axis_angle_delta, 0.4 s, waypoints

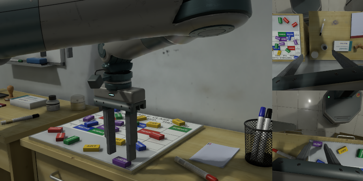R 403 -382 793, 1 0 -100, 20 98 0, 56. L 723 106 993, 0 0 -100, 0 100 0, 128. Base. Camera -201 -762 1107, 86 47 -22, 48 -88 -3

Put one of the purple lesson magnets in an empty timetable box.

right position: 0.1 0.0 -1.6; rotation: -0.03 0.19 -0.98 0.3
left position: 0.0 0.0 0.0
base: 0.0 0.0 0.0
